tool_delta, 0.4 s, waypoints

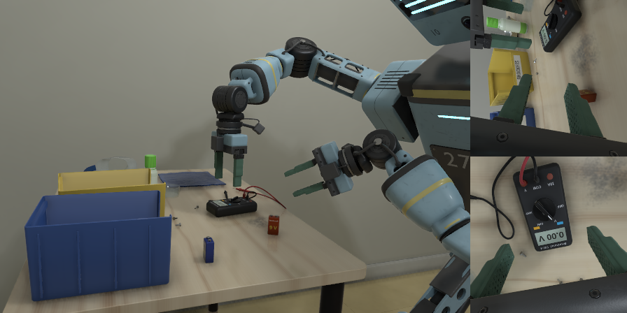R -11 228 941, 1 100 -1, 52 -1 -86, 88. L 148 206 828, -81 47 35, 43 88 -19, 40. Camera 1047, 1 18 98, 100 -4 0

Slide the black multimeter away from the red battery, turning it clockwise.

R500500496 L500500500500501500500
